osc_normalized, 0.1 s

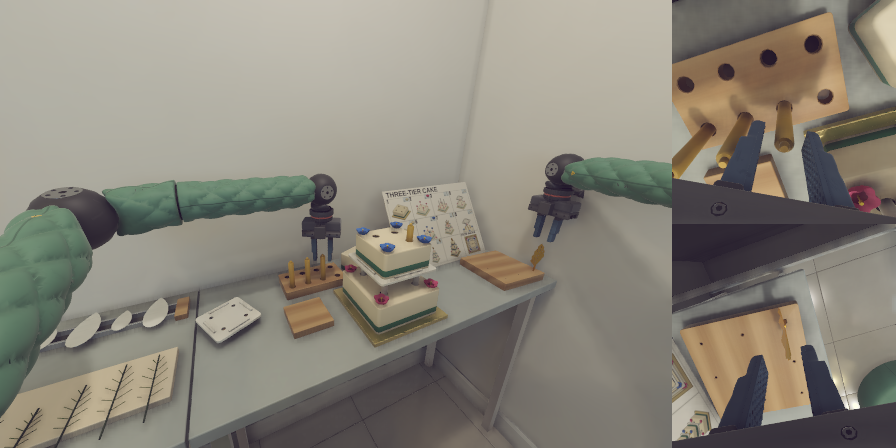R 934 -599 153, 0 0 -100, -91 -42 0, 30. L 834 99 106, 0 0 -100, -1 -100 0, 34. Base. Head 4 20. Camera 157 4 467, 93 7 -35, 8 -100 0

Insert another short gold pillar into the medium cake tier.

[0.000, 0.000, 0.000, 0.000, 0.000, 0.000, 0.45, 0.000, 0.000, -0.011, 0.000, 0.000, 0.000, 0.39, 0.000, 0.000, 0.000, 0.000, 0.000]
